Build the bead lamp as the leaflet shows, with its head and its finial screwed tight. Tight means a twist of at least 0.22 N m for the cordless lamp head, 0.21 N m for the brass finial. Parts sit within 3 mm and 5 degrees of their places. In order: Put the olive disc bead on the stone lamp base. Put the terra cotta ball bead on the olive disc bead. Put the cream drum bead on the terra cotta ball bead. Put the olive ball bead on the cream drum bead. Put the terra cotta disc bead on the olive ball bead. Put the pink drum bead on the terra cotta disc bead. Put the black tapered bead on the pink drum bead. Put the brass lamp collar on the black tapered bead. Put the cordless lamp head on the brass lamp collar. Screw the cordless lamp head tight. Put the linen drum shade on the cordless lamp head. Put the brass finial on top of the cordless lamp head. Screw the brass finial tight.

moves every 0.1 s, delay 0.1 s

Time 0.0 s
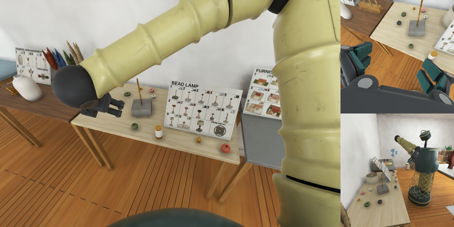C543 R437579349473573563594535500112e561496346 E491542

hold
R500498500
R500493500e500493500
R500487500e499486500
R499481499e499481500
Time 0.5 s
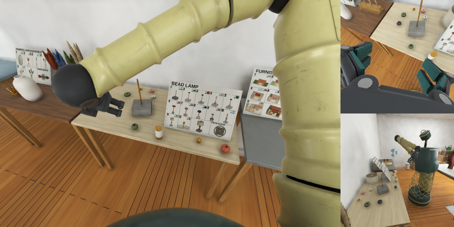C543 R437578349473573563594535500112e561497346 E491542

R499476499e501479499
R500474500e502478498
R500477500e501479499
R500480499e500480500
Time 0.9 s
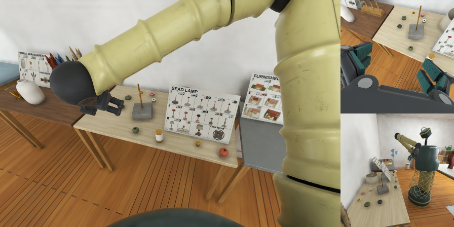C543 R437577349473573563594535500112e562496346 E491542

R499482500e499480501
R500479500e500479500
R500478500e500479500
R500479499e500479500
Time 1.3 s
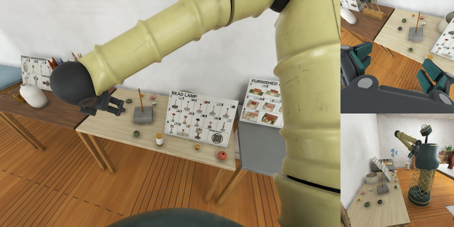C543 R437577349473573563594535500112e562496346 E491542

R500481499e499480500
R500481500e500480500
R500479500e500480500
R500480500e499480500
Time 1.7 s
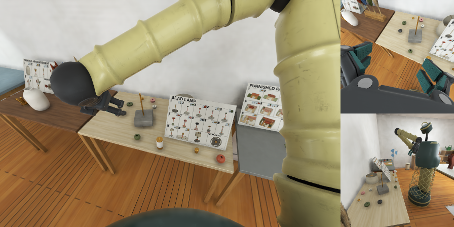C543 R438577349473573563594535500112e562496346 E491542

R499482500e499481501
R499486500e498482502
R500491500e498488502
hold
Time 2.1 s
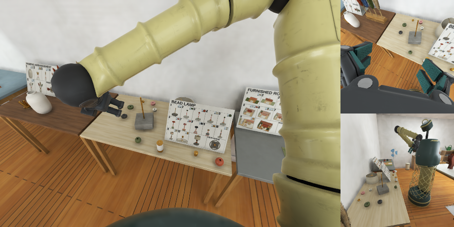C543 R437579349473573563594535500112e561496346 E491542

R500500500
hold
hold
hold
R500498500
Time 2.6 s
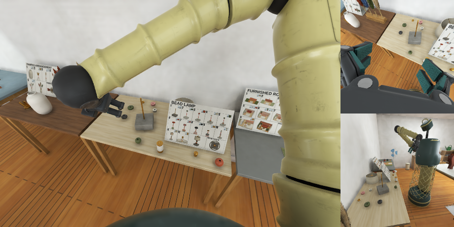C543 R437579349473573563594535500112e561496346 E491542

R500493500e500493499
R500485500e500485500
R500478499e500479500
R500474499e501476499
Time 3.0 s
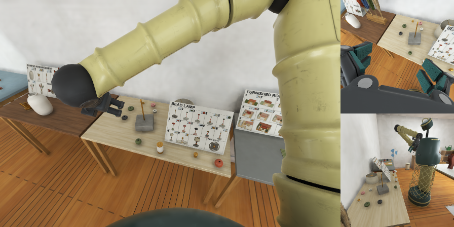C543 R437578349473573563594535500112e561497346 E491542

R499473500e501476498
R499476500e500478499
R500479499e500480500
R500480499e500480500
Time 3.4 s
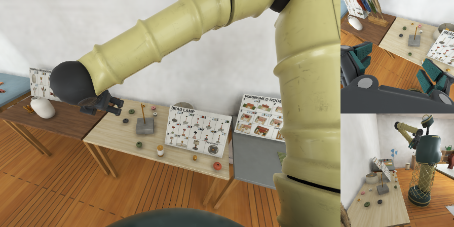C543 R437577349473573563594535500112e562495346 E491542

R500480500e500480500
R500481500e499480500
R500485500e498482502
R499492500e498488502
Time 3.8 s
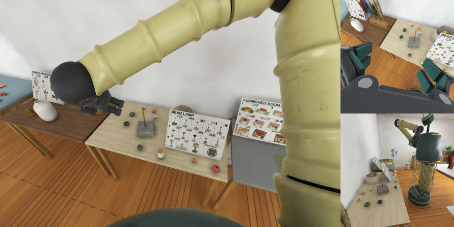C543 R437577349473573563594535500112e562496346 E491542

R499498500e498496501
hold
hold
hold
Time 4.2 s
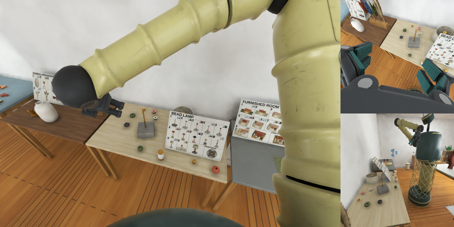C543 R437579349473573563594535500112e561496346 E491542

hold
B500500504
B500500512
B500500523
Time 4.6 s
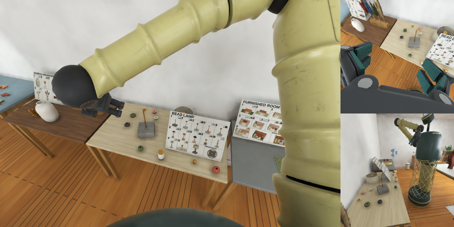C543 R437579349473573563594535500112e562496346 E491542

B500500534
R498500499 B500500544
B500500553
B500500561
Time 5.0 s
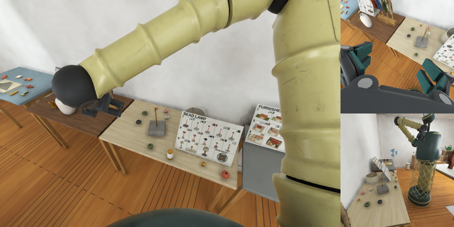C543 R437579349473573563594535500112e564496345 E491542

B500500568
R498500499 B500500573
B500500577
B500500579
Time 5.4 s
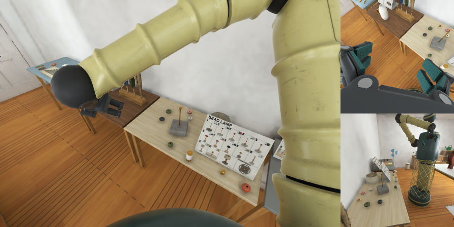C543 R437579349473573563594535500112e564496344 E491542

B500500580
B500500578
R500499500 B500500575
B500500571
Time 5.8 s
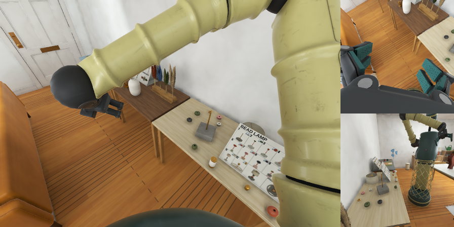C543 R437579349473573563594535500112e564496344 E491542

B500500565
B500500558
B500500549
R501500500 B500500539
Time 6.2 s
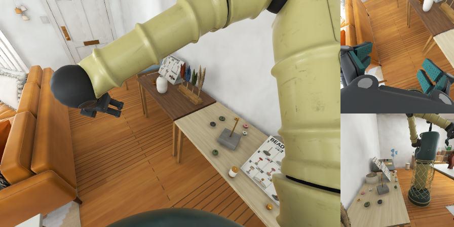C543 R437579349473573563594535500112e563496345 E491542

R502500500 B500500529
B500500519
hold
R501499500 B506500501
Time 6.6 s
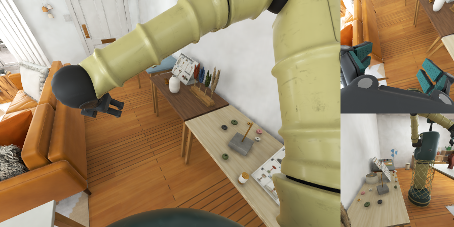C543 R437579349473573563594535500112e561496346 E491542

B515500499
B525500500
B535500500
B545500499
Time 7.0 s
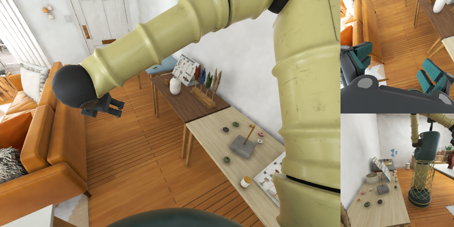C543 R437579349473573563594535500112e561496345 E491542

B552500499
B557500500
B560500500
B562500500
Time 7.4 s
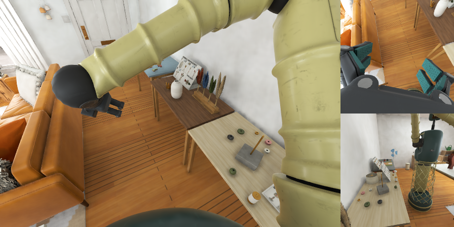C543 R437579349473573563594535500112e562496343 E491542

B562500500
B560500500
B555500500
B549500501
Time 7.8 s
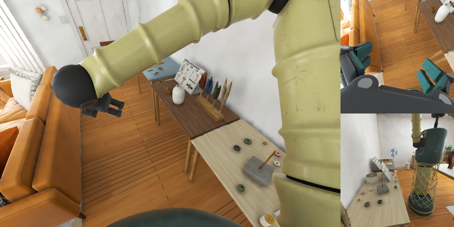C543 R437579349473573563594535500112e562496343 E491542

B541500501
B531500500
B520500500
B510500500
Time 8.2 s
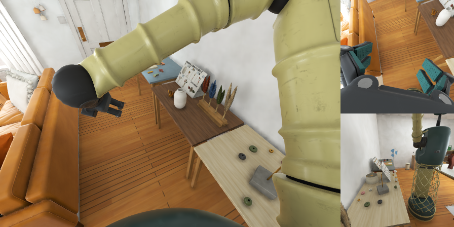C543 R437579349473573562594535500112e562496344 E491542

B503500495
B500500484
B499500472
R502500501 B499500460
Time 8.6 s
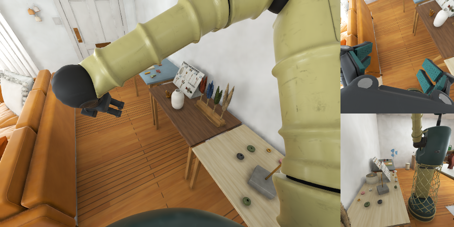C543 R437579349473573563594535500112e560496347 E491542

B499500448
B500500439
R501499499 B500500432
R501500500 B499500427
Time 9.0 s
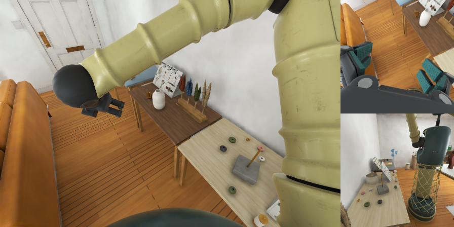C543 R438579349473573563594535500112e558496348 E491542

B500500424
B500500423
B500500425
B500500429
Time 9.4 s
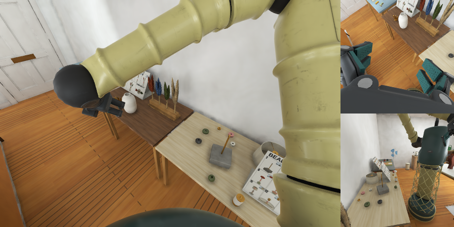C543 R438579349473573563594535500112e558496348 E491542

B500500436
B500500445
B500500455
R498500500 B500500466
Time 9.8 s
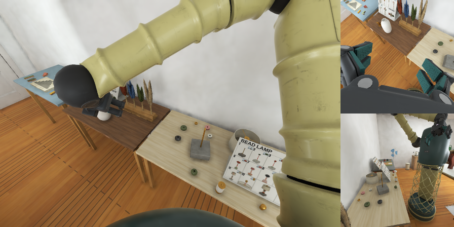C543 R438579349473573563594535500112e559496347 E491542

B500500478
R498500499
R498500499
hold
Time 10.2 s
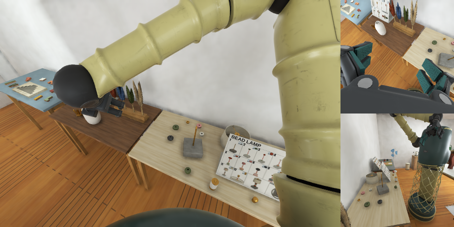C543 R437579349473573563594535500112e561496346 E491542

hold
hold
hold
E492505
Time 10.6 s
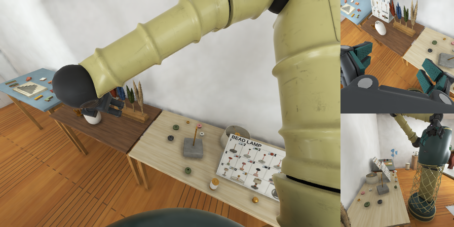C543 R437579349473573563594535500112e561496346 E491542

E469519
E441536
E423547
E426545
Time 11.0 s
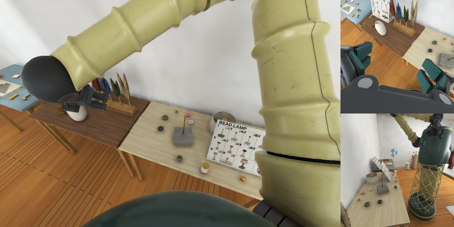C548 R421577340464573558593535514112e544494355 E483547

E450530
hold
hold
hold
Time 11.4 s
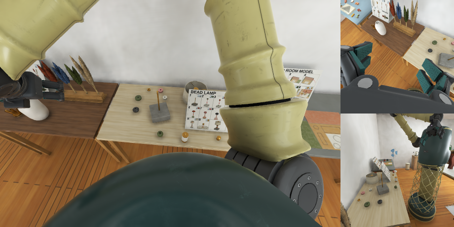C555 R399575322453573549588535533112e516492363 E470555

hold
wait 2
R501506505500501500470
R502513511501501499500
R504520519501502499500
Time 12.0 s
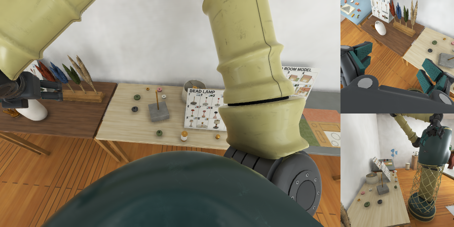C555 R399575322452573549588535533111e516492364 E470555

R505525525501503499500
R507533531502504498500
R508539536503505497500
R509543540503505497500
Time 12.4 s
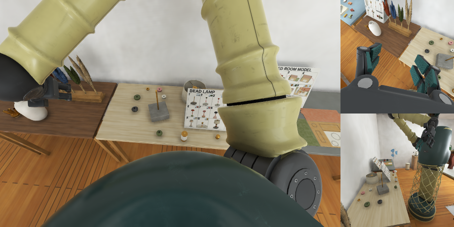C555 R401587333456573552590532530082e516497368 E470555

R510547543502505497500
R510548544502505497500
R511548544503506497500
R510547544503506497500
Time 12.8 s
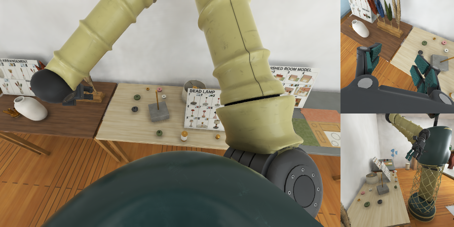C555 R405607351464573558593527524082e516508375 E470555

R509547544502505497500
R510547544502505497500
R511548544503506497500
R510548544503506497500
